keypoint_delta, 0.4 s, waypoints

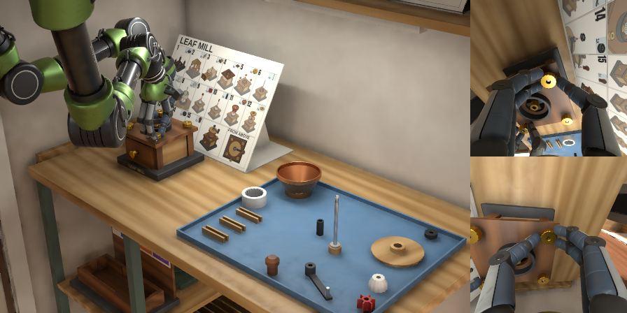R -223 755 1707, -8 99 -13, -53 -15 -83, 21, tips 0 -22 146, 12 17 147, -12 16 147. L -227 755 1861, -5 100 -2, 94 5 33, 19, tips 0 20 146, 12 -17 147, -12 -16 146. Base. Camera 880, -1 44 90, 100 3 0

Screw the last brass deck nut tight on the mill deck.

R505499495486497489499503532t500513496i500490496m500491497 L499499497487499493520502518t500491496i500506497m500505498
